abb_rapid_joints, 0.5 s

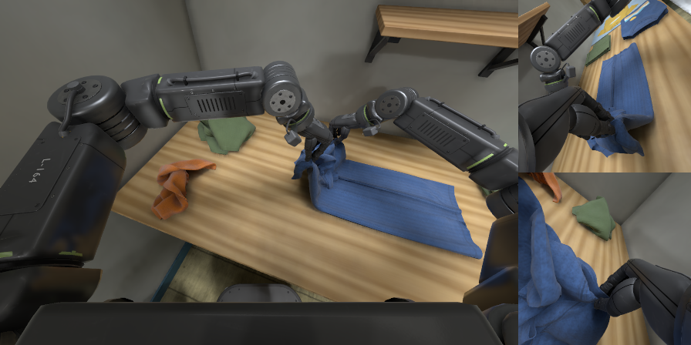R joints 73 58 -70 92 91 -59 -16, 575 -254 118, 0 0 -100, 70 71 0, 1, tips 12 29 105, 17 43 106, 4 42 108, -11 39 103, -23 40 92. L joints 97 13 -87 99 92 -57 8, 429 -134 196, 0 0 -100, -18 98 1, 0, tips 12 -32 106, 19 -44 106, 3 -46 107, -11 -38 102, -24 -40 92. Torso joints 658. Base. Head 0 52. Camera 129 -2 521, 61 0 -79, 0 -100 0
T_ROB_R: MoveAbsJ [73.1,58.3,-70.2,91.6,90.9,-59.4,-16.2], vmax, fine, tool0;
T_ROB_R: g_MoveTo 0.5;
T_ROB_R: Set_thumb [11.5,29.4,104.9];
T_ROB_R: Set_index [17.3,42.7,105.5];
T_ROB_R: Set_middle [3.7,42.4,107.7];
T_ROB_R: Set_ring [-11.0,39.0,102.6];
T_ROB_R: Set_little [-23.2,39.8,91.9];
T_ROB_L: MoveAbsJ [96.8,13.3,-87.4,99.2,92.4,-56.6,8.0], vmax, fine, tool0;
T_ROB_L: g_MoveTo 0.0;
T_ROB_L: Set_thumb [12.4,-32.1,106.2];
T_ROB_L: Set_index [19.0,-43.6,106.0];
T_ROB_L: Set_middle [3.1,-45.9,106.6];
T_ROB_L: Set_ring [-10.5,-38.1,102.1];
T_ROB_L: Set_little [-23.6,-40.3,92.1];
Set_torso [657.8];
Set_base [0.0,0.0,0.0];
Set_head [0.0,52.1];

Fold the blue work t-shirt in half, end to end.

T_ROB_R: MoveAbsJ [74.2,62.5,-68.5,91.6,94.9,-62.4,-20.3], vmax, fine, tool0;
T_ROB_R: g_MoveTo 0.6;
T_ROB_R: Set_thumb [16.3,58.8,90.9];
T_ROB_R: Set_index [16.1,26.2,97.5];
T_ROB_R: Set_middle [4.3,30.1,101.1];
T_ROB_R: Set_ring [-10.7,38.0,102.1];
T_ROB_R: Set_little [-23.6,39.5,91.7];
T_ROB_L: MoveAbsJ [100.9,3.0,-85.9,92.3,93.6,-57.9,12.4], vmax, fine, tool0;
T_ROB_L: Set_thumb [16.7,-66.5,90.1];
T_ROB_L: Set_index [15.6,-26.2,98.2];
T_ROB_L: Set_middle [4.3,-34.6,101.1];
T_ROB_L: Set_ring [-10.4,-38.8,102.5];
Set_base [-0.1,0.0,0.0];
